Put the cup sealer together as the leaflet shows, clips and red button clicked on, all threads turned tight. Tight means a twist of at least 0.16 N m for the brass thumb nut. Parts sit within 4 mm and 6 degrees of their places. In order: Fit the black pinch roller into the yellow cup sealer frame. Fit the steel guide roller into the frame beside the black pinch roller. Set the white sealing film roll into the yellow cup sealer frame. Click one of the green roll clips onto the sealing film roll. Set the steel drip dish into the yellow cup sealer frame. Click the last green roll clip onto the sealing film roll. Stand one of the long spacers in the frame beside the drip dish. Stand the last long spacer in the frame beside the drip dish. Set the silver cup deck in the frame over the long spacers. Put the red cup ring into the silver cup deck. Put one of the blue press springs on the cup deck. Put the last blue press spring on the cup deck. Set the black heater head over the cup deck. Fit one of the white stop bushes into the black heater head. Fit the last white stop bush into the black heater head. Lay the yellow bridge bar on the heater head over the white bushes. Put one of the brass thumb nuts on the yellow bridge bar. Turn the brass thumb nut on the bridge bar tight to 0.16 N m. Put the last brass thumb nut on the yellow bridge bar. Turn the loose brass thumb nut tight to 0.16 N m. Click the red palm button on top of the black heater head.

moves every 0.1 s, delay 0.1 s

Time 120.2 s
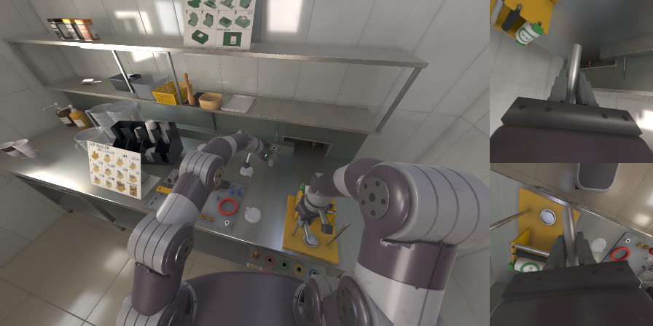C544 R556652324500600500404500473024e549543277 L534636400565568535452500588021e474573319

hold
hold
B497501498
B488504490
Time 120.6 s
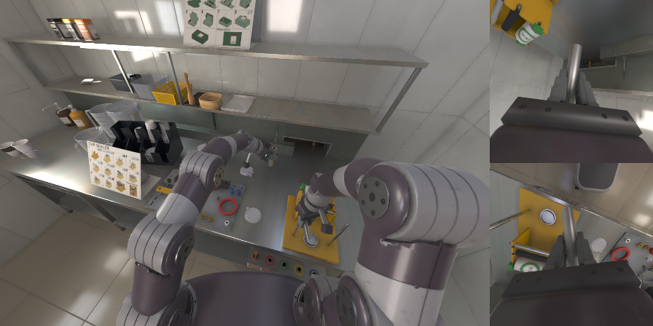C544 R556652323500600500404500473024e549543277 L534636400565568535452500588021e474573318

B474509480
B462514470
B452517463
B445520458
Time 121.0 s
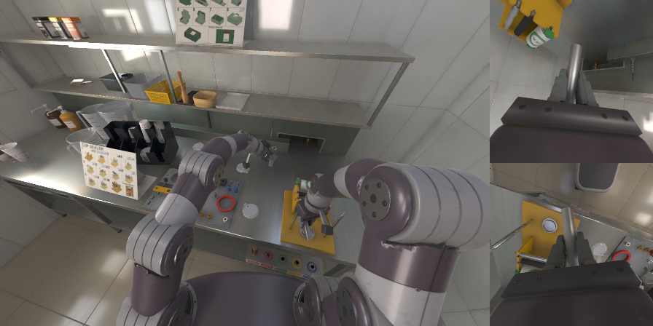C544 R556652322500600499404500473024e548543273 L534636398565568535452500588021e472573315

B442521456
B444522455
R499500502 B449520459
B456516465
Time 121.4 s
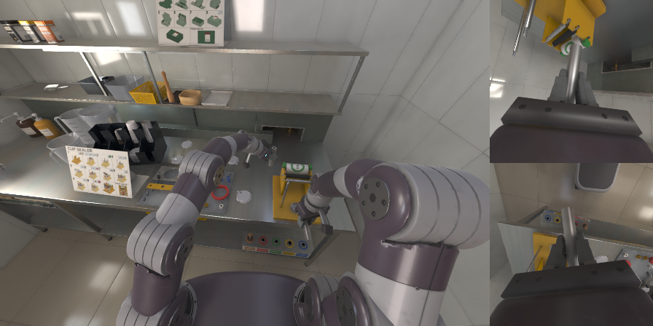C544 R556651324500600500404500473024e548543274 L534635400565567535452500588021e473573317

B467511474
L501500502500501500500 B480507484
L501501503
hold
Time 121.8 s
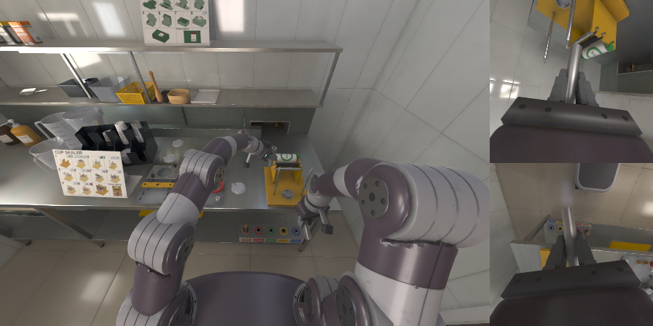C544 R556651324500600501404500474024e549543279 L535635401565567536452499588021e474574321

hold
hold
hold
hold
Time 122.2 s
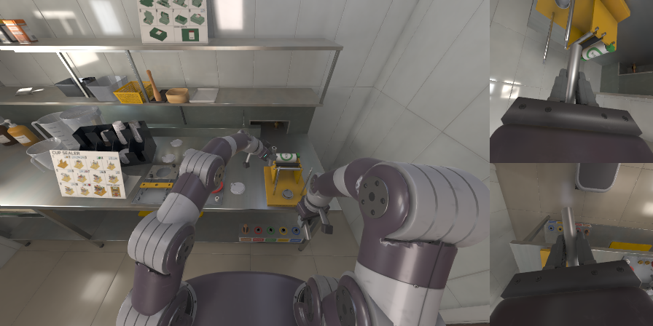C544 R556652323500600500404500473024e548543275 L534636400565568535453500588021e473574317

hold
hold
hold
hold
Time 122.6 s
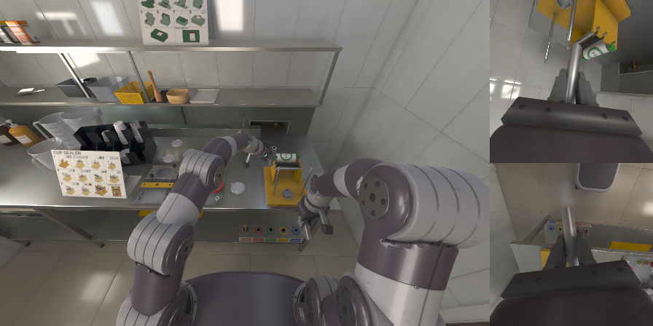C544 R556652324500600500404500474024e549543277 L534635400565567535453500588021e474574319

L498500499
L496500499500499500500
L496500499
hold
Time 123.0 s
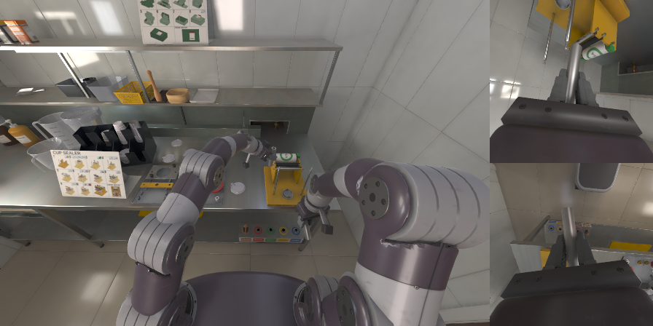C544 R556652323500600500404500473024e549543277 L534636400565568535452500588021e473574319

hold
hold
hold
hold
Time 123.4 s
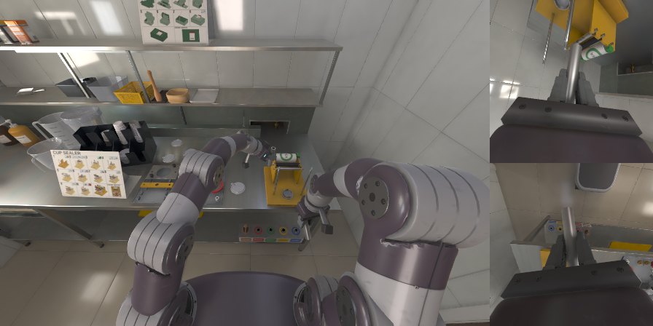C544 R556652323500600500404500473024e549543277 L533636401565568535452500588021e473574319

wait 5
L499499499
hold
L499499499
hold
hold
Re499504496 L517502501501500499500
L533505502
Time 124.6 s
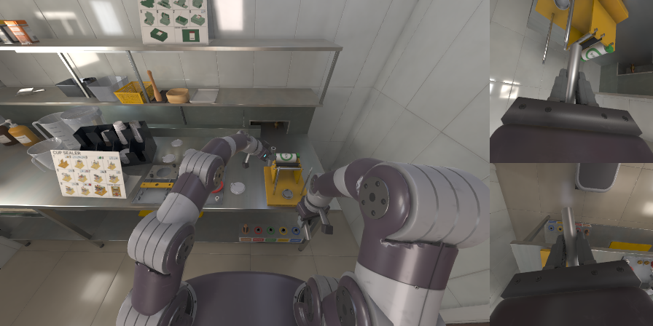C544 R556652323500600500404500473024e549543277 L533636401565568535452500588021e473574319

L532506502
L523503502
L512504500500500499500
L504505499
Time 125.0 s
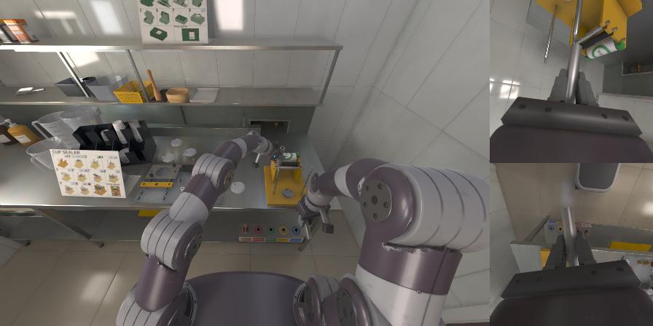C544 R556650323500600500404500473024e548543275 L545638402565567536452500588021e479579321

L499507498
L499507499
L499504499
hold
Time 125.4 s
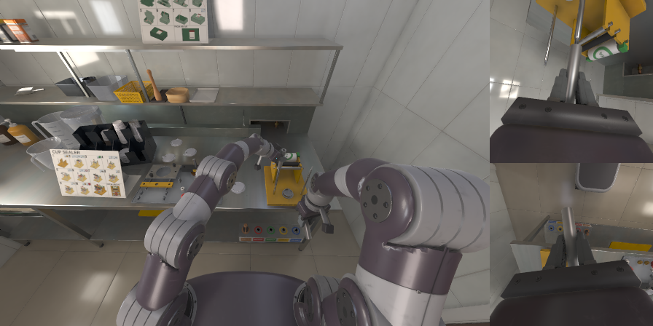C544 R556650323500600500404500473024e549543276 L547641402565567535452500588021e481581322

hold
hold
L499503499
L499507499
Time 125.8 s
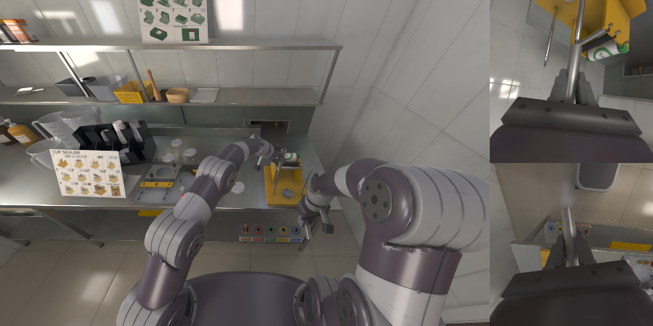C544 R556650323500600500404500473024e548543276 L547642402565567536452500588021e481581322

L499510499
L499509499
L499505498
hold
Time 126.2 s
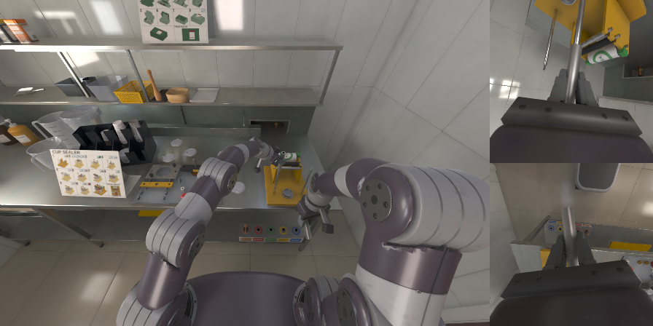C544 R556650324500600500404500473024e549543276 L547645402565567535452501588021e481583323

L500500500
hold
hold
hold
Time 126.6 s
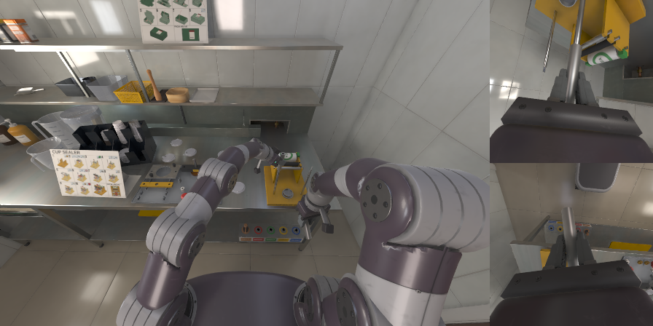C544 R556650323500600500404500473024e548543276 L547646402565567535452501588021e481584322

hold
hold
L500516499
L500533500
L500542500
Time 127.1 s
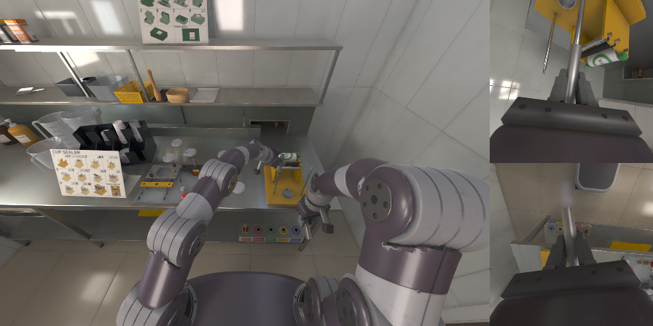C544 R556650324500600500404500473024e549543276 L547651402565567535452500588021e481585323

L500546501
L501549501
L502549502
L502547502
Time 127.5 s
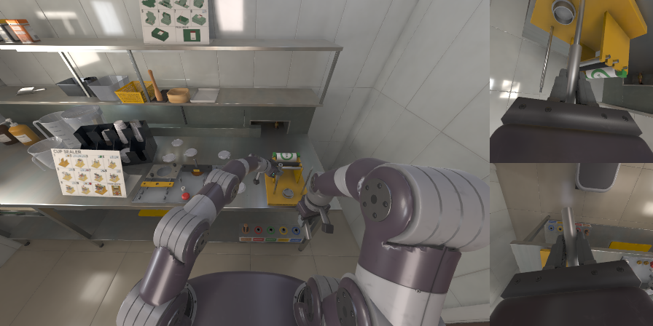C544 R556650324500600500404501473024e550543277 L547668403567565536452500588021e483597327

L503544502499499502500
L503543502
L503541502
L503540502
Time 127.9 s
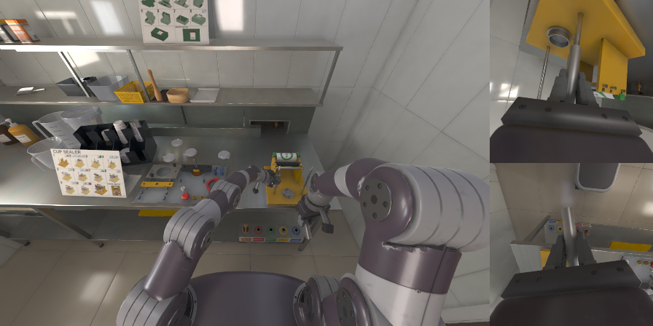C544 R556650324500600500404500473024e549543277 L547684403566566536452500588021e484612328

L503538502
L503528502
L503517502
L503507502
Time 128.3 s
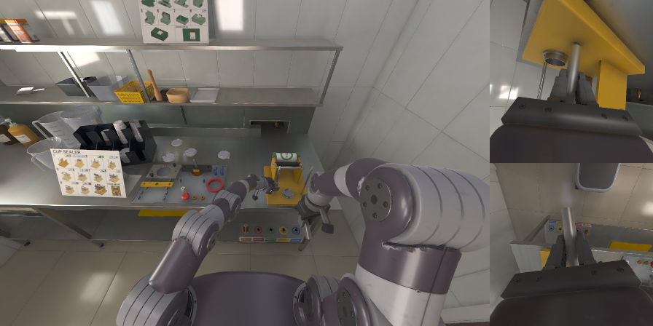C544 R556650324500600500404500473024e549543277 L547700402566566536452500588021e484626328

hold
hold
L501500500500500500500
hold
hold
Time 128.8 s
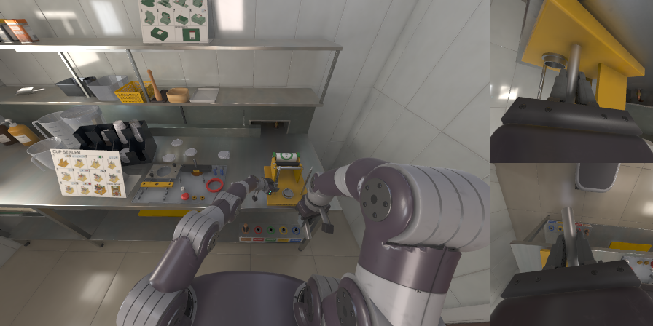C544 R556650324500600500404500473024e549543276 L546701402566566536452500588021e483628327

hold
L500499499
hold
hold
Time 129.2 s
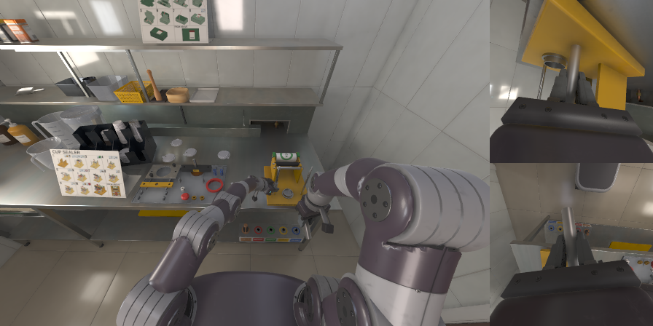C544 R556650324500600500404500473024e549543276 L546701402566566536452500588021e483628327

hold
L499499499
hold
hold
hold
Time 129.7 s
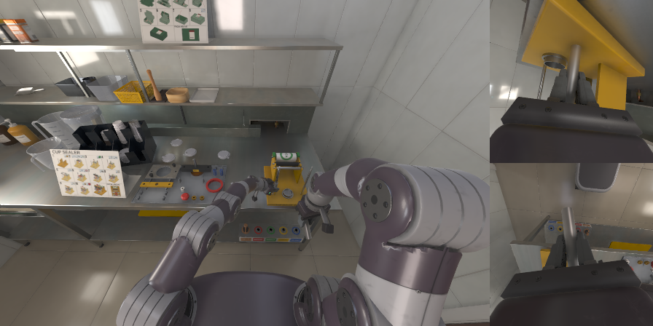C544 R556650323500600500404500473024e548543276 L546701402566566536452500588021e483627327

hold
L499499499500500500515
hold
hold
hold
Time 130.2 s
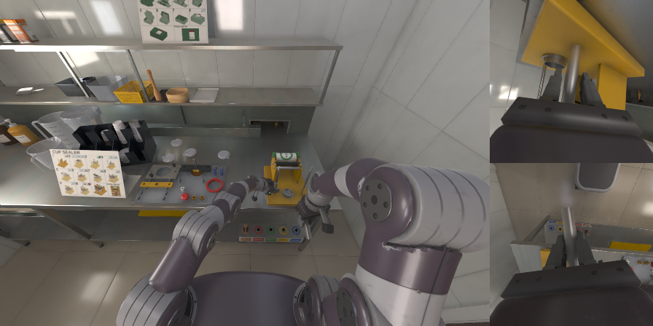C544 R556650323500600500404500473024e548543276 L546701402566566536452500588036e483628327

R503495509502500501500 L496494497
R513487532507501503500 L488485493500500501500
R520481550511502504500 L478477488499499501500
R524480557513502505500 L468472481496499502500
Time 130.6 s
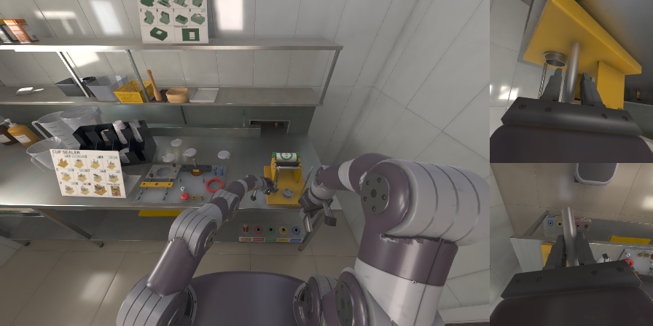C544 R560647332497600506403499474024e550543278 L543697400565566536452500588036e482624326

R525483559514501507500 L460472473492499503500
R526488558514498510500 L454477466487498505500
R529492557514496511500 L451481463484496506500
R533494554516495510500 L452483462483496507500
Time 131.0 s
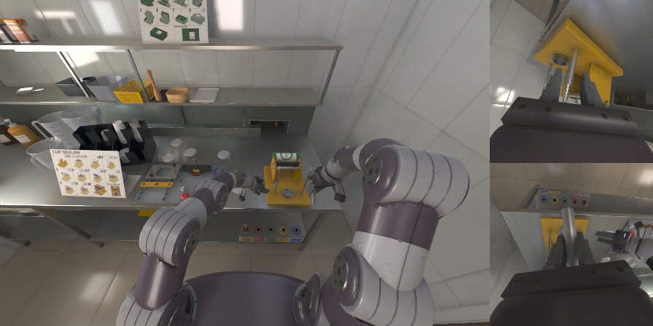C544 R571641357484596523404491473024e557547288 L526687388561574529448509585036e474603321

R537492553519495508500 L452483461484496508500
R541490551522495506500 L452483459484495508500
R541487548524494503500 L452482459485494508500
R537486547527493502500 L452481459485494508500
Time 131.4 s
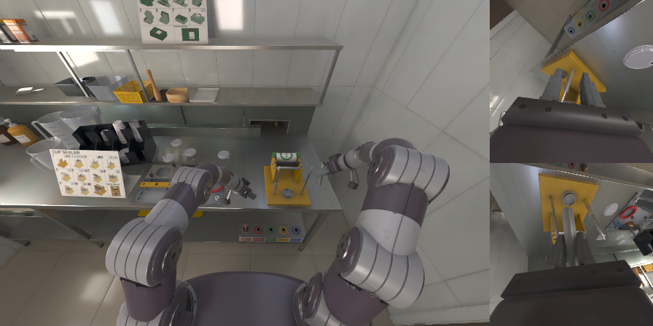C544 R587638379471584545408489462024e570556299 L506680372551584516440521577036e465584315

R527487538525493502500e527523515 L452481459486494509500e490482493
R515492522516495501500 L452482460488493509500
R505495509508498500500 L451480459490492510500
R499498501 L451480458490492511500
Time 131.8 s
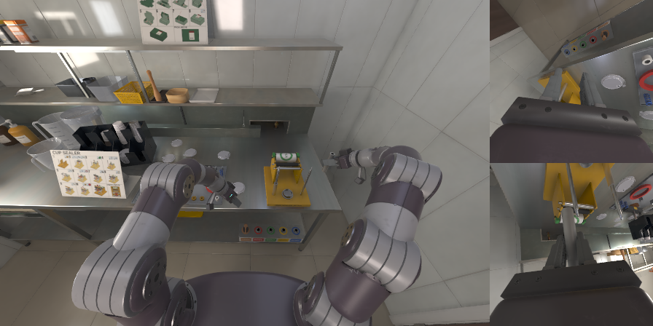C544 R597635393464568564412499452024e580566305 L486673356539592506430526567036e457571306

R498498498 L452479460491491511500
L451479461492490512500
L452479462493490513500
L452478464495490514500
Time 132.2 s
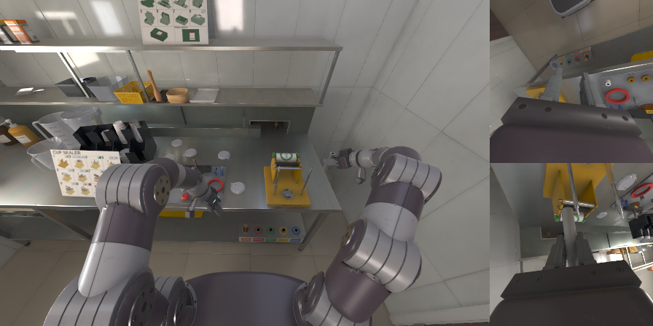C544 R598635393464567565412500452024e581566305 L466664340524597500418521554036e452559293

L451477464497489515500
L450476465499488515500
L458479471500489513500
L478489485500494508500
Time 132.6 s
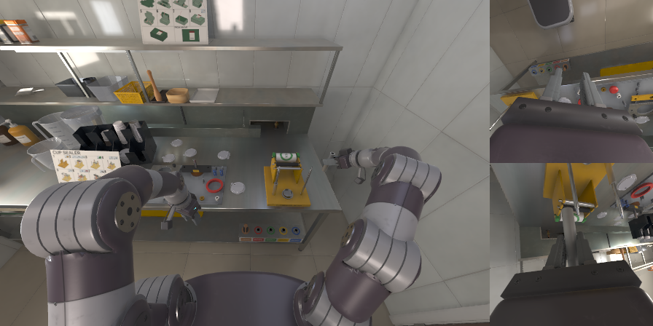C544 R598635393464567565412499452024e581567306 L446654326505600501408505539036e450550277

hold
hold
hold
L499499498
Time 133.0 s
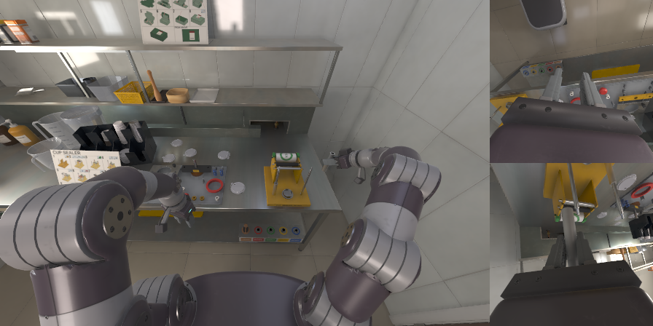C544 R597635393464567565412499452024e581567305 L443652324500600501407500536036e450547273

hold
hold
R499498498
hold
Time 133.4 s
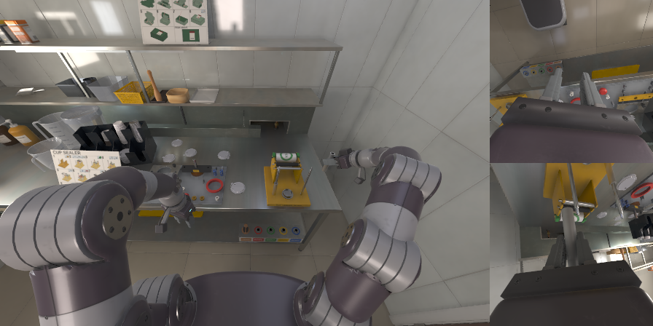C544 R598635393464567565412500452024e581566306 L443652324500600500407500536036e450547273

hold
hold
hold
hold
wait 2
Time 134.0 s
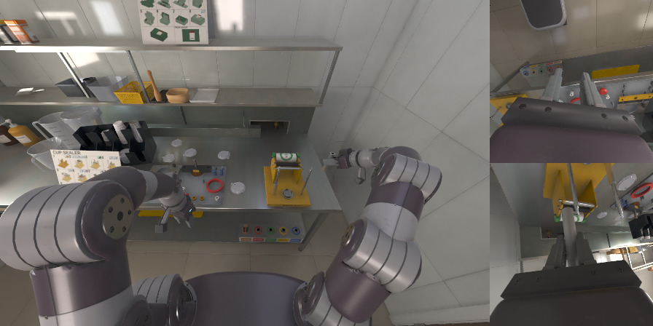C544 R597635393464567565412500452024e581566305 L443652324500600500407500536036e450547273

hold
R499499500
hold
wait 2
R485501510
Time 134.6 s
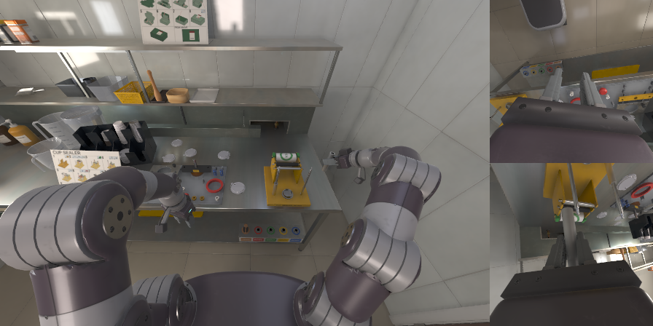C544 R597635393464567565412500452024e581567306 L443652324500600500407500536036e450547273

R472503521501500499500
R472503522
R480501515501500499500
R489502507
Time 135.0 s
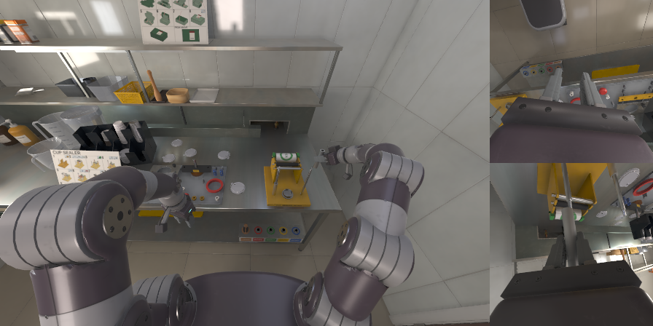C544 R588637401465567565412501452024e578568309 L443652324500600500407500536036e450547273

R495505501
R498507499
R499508499
R500505499
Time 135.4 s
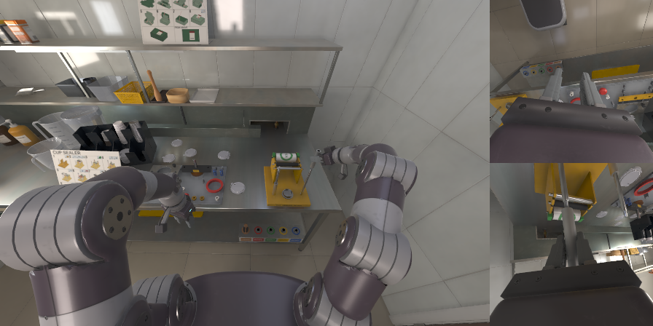C544 R586639403465567565412501452024e576569311 L443652324500600500407500536036e450547273

hold
hold
hold
hold
R499503499
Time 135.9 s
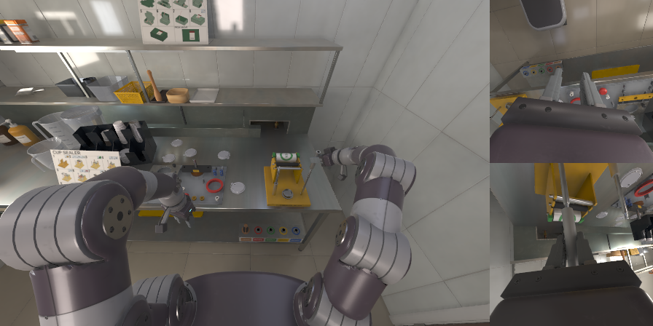C544 R586640403465567565412501452024e577570311 L443652324500600500407500536036e450547273

R499508499
R499510499
R499508499
R499504498
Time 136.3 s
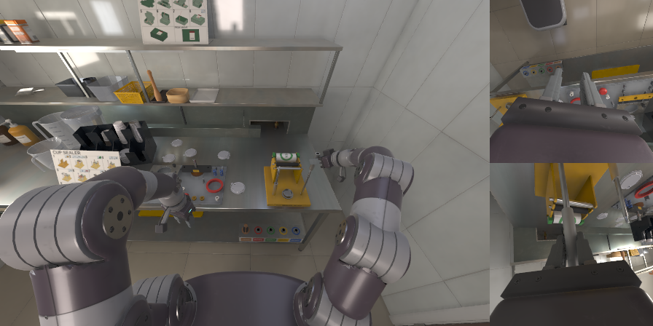C544 R586644403465567565413501452024e577571312 L443652324500600500407500536036e450547273

R499501498
hold
hold
R499516499
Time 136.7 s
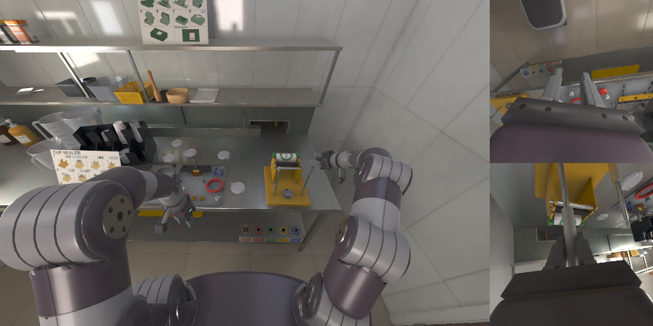C544 R586645403465567565412501452024e577572312 L443652324500600500407500536036e450547273

R499533499
R500541499
R500542499
R500546500
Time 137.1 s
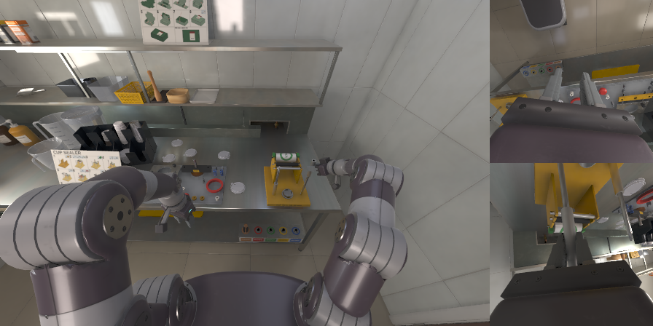C544 R586658403464566566413501451021e579579316 L443652325500600501407500536036e450547275

R499545500
R499543501
R499543501
R499541501
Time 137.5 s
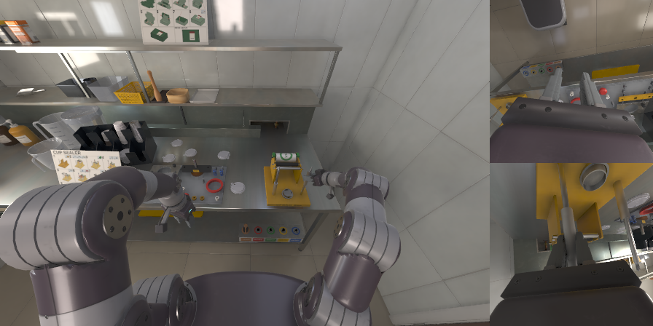C544 R586677403464566566413501451022e581591319 L443652324500600501407500536036e450547274

R499540501
R498539501
R498536501
R498526501
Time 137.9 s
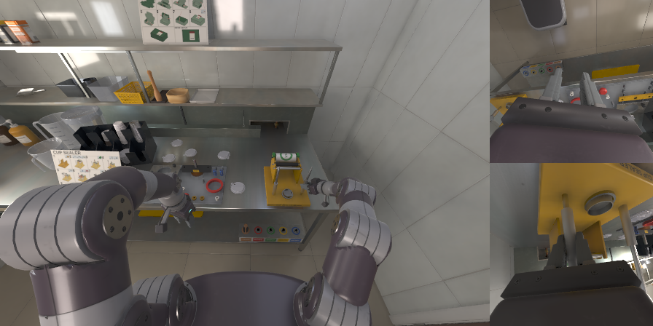C544 R586694403464567565413501452022e582606322 L443652324500600501407500536036e449547274

R498515501
R498506501
hold
hold
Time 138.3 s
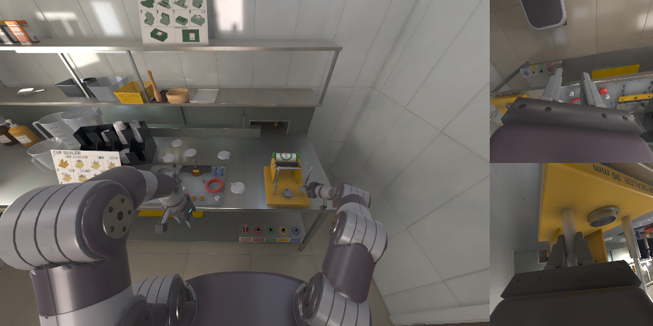C544 R586700403464566566412501452022e583613323 L443652324500600501407500536036e449547274

hold
R499499500500500500500
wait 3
R499499499
hold
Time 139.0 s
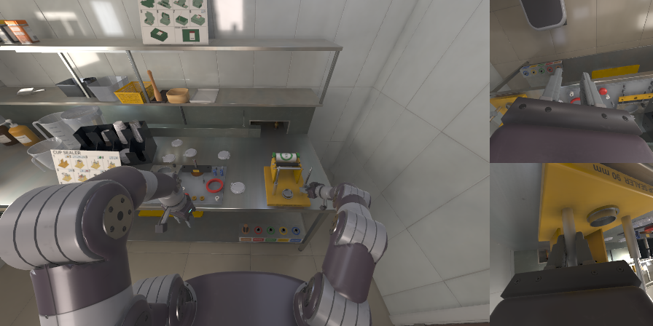C544 R586700403464566566412501452022e583613322 L443652324500600500407500536036e450547274

hold
hold
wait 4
R499499499500500500515
hold
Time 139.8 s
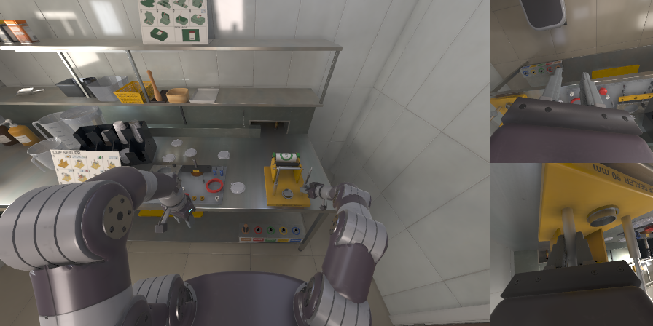C544 R586700402464566566412501452022e583613322 L443652324500600500407500536036e450547273

hold
R500498499
R500497498 L498500500500498500500
R503492493 L493506509500487500500
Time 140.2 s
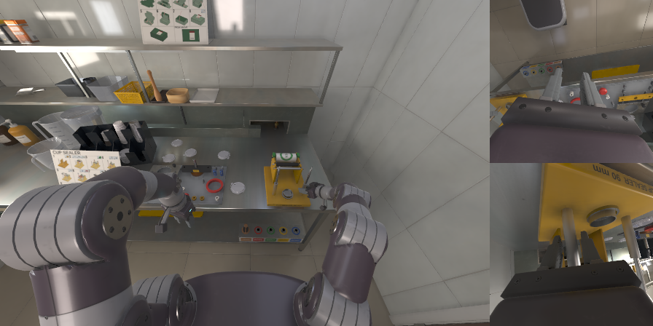C544 R587700402464566566412501452037e583613322 L443652324500600500407500536036e450547273

R506485486499500499500 L487514519500474499507
R510478480 L481520526500467499500
R512474475 L477522530500466500500
R509480481 L471526534501467500500
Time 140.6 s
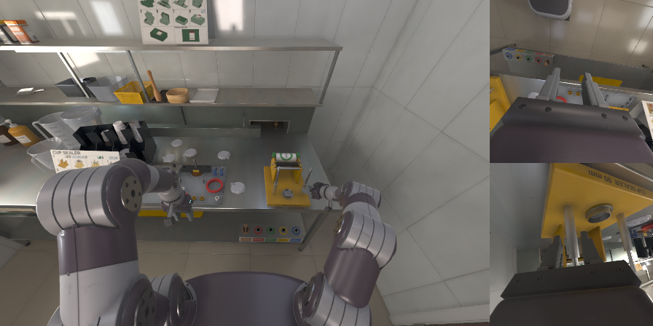C544 R590694396465567565412501452037e584606319 L437659333501600500400501499043e447550283

R501490490499499501500 L465530538501468500500
R480495483493498504500 L461532540501469500500
R458494468486498508508 L459532540501469501500
R447490459482497509500 L456532536501470501500
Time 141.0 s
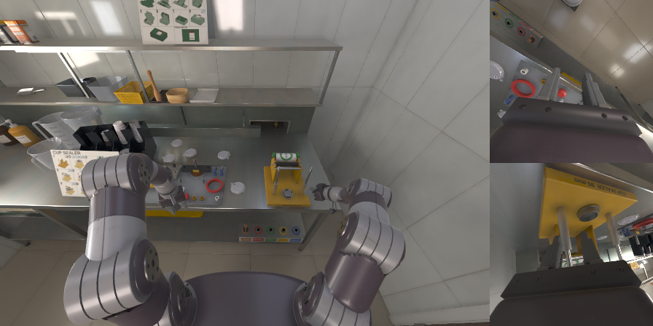C544 R586690388462570560413495451037e584598315 L423672349501600499412501453043e438561302

R445489457480497510500 L454531533501470501500
R443492460478496508500 L453531532502470501500
R440496464476494506500 L453530532502470501500
R440499468474494502500 L457527528501469500500
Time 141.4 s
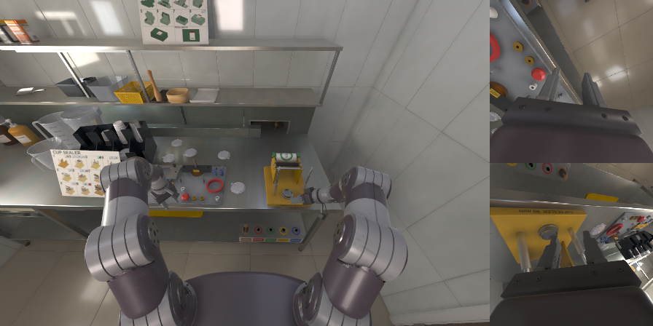C544 R563686372451579536417470453045e576585315 L404685364501600500440501420043e427578316

R440500468472494497500 L460524523501467500500
R444500466472495490500 L464521518501467501500
R448501463473497483500e471492507 L467518514501467501500e481531512
R455501466478499476500 L480511508501478501500
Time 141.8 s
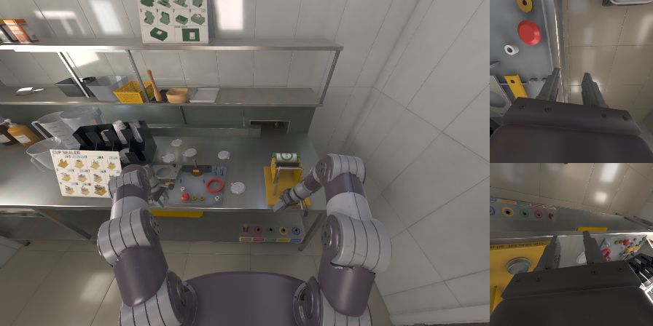C544 R539687358457590499417460462045e560578319 L388696373501600500484500401043e417597323

R460501472484500471500 L492503502
R458504490495498477500
R452509509504495486500 L501498500501500501500
R447512521508494493500
